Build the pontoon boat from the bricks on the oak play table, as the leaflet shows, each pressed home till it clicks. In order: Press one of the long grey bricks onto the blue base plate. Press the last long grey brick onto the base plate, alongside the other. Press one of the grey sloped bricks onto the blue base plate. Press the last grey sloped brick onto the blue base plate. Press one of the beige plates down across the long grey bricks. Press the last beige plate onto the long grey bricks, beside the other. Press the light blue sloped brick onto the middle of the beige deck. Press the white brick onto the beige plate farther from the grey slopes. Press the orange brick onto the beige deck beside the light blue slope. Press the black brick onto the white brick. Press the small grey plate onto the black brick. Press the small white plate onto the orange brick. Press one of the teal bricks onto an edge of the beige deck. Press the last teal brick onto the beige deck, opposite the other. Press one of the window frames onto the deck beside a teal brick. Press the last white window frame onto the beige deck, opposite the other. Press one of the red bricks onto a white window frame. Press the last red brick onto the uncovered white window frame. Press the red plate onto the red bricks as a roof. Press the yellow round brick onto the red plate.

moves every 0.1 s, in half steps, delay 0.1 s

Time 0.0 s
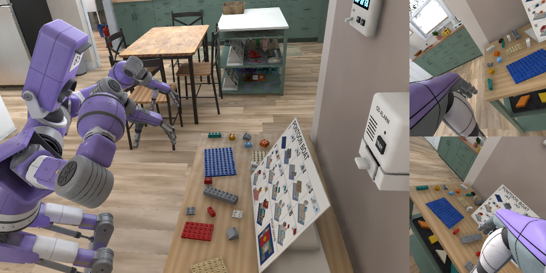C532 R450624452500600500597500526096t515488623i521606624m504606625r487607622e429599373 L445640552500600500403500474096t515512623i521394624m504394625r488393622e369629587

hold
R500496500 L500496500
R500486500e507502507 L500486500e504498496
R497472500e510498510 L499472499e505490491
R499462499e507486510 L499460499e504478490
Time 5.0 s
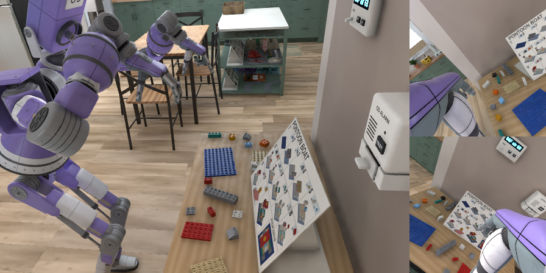C532 R463583446500600500599500489096t515488623i521606624m504606625r487607622e418571385 L494600541500600500401500511072t515512623i515395624m506456575r490460566e433598592

B533538437
B533537439
B533537439
B533537438
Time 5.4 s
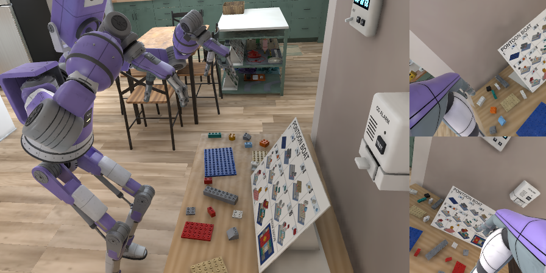C532 R468583441500600500596500471096t515488623i521606624m504606625r487607622e413571390 L516600528500600499404500529072t515512623i515395624m506456575r490460566e466598590

B531536440
B530535442
B529534445
B527531450
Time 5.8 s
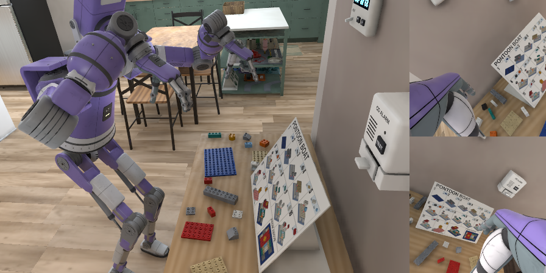C532 R472583437500600500590500457096t515488623i521606624m504606625r487607622e409571395 L532600516500600499410500543072t515512623i515395624m506456575r490460566e496598583

B524529453
B522526457
B520523462
B517520467
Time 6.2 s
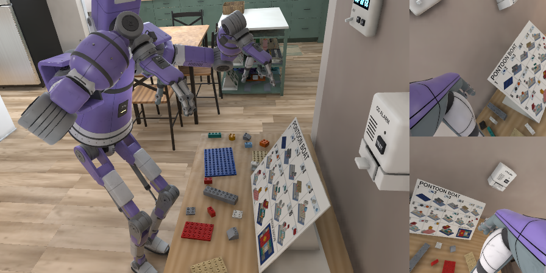C532 R475583432500600500584500445096t515488623i521606624m504606625r487607622e407571399 L545600503500600499416500554072t515512623i515395624m506456575r490460566e517598575

B514517472
B511514478
B508510484
B505506490
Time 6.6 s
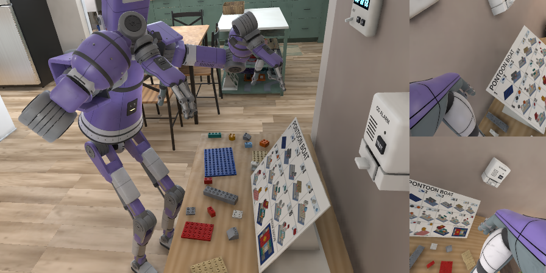C532 R476583430500600500580500440096t515488623i521606624m504606625r487607622e405571401 L550600495500600499420500560072t515512623i515395624m506456575r490460566e527598569

hold
hold
hold
hold
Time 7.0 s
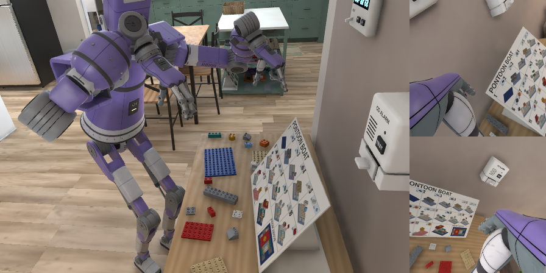C532 R475583429500600500579500439096t515488623i521606624m504606625r487607622e405571401 L550599494500600499420500561072t515512623i515395624m506456575r490460566e528598568

hold
L510516504500506500500t500497501i500508502e496496519
L522532509503512500500t500491501i500513501e493494537
L536552517504518501500t500489501i500515501e488504546
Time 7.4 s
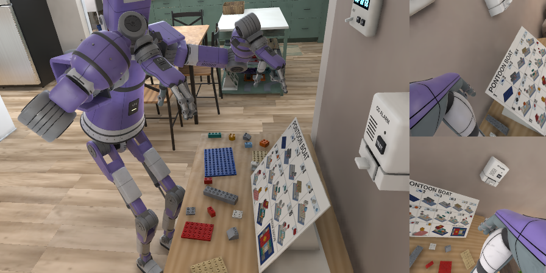C532 R475583429500600500579500439096t515488623i521606624m504606625r487607622e405571401 L553603495500600501423500564063t515508624i515403626m506456575r490460566e528598572

L545566519504524501500t500489500i500511500
L550576519504526501500t500488500i500512500
L550578516506526500500t500487500i500510500e485530519
L549580515506528500500t500487500i500504500
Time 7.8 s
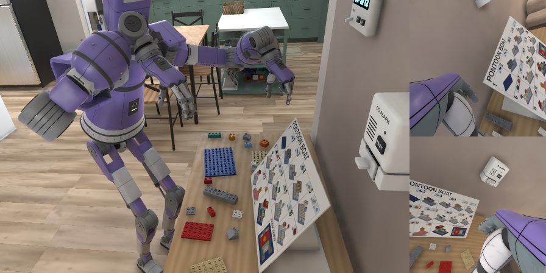C532 R476583429500600500579500439096t515488623i521606624m504606625r487607622e405571401 L563618499500600505436496577040t515492624i515419625m506456575r490460566e525602579

L546578510506526500500t500496500i500504500
L543576504504526498500t500486498i501517497m500500497r500499498
L541578497504526498500t500498500i500501500m500500499r501500500
L536578490506526500500t500491499i500506499r500500499
